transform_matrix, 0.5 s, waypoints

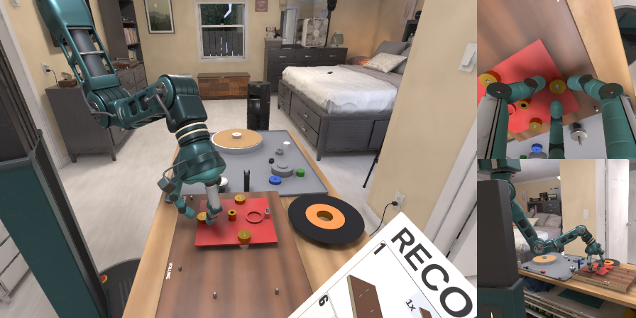R 251 -435 82, 0 0 -100, -8 100 0, 36, tips 0 -27 153, 23 13 153, -23 13 152. Base. Camera 115 -830 423, 43 77 -47, 87 -49 -1
matrix: -0.997 -0.082 0.003 0.251 -0.082 0.997 0.000 -0.435 -0.003 0.000 -1.000 0.082; gripper: 0.036; thumb: 0.000 -0.027 0.153; index: 0.023 0.013 0.153; middle: -0.023 0.013 0.152
base: 0.000 0.000 0.000

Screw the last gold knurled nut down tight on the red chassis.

matrix: -0.997 -0.078 -0.003 0.250 -0.078 0.997 0.002 -0.434 0.002 0.002 -1.000 0.072; thumb: 0.000 -0.026 0.153; middle: -0.023 0.013 0.153
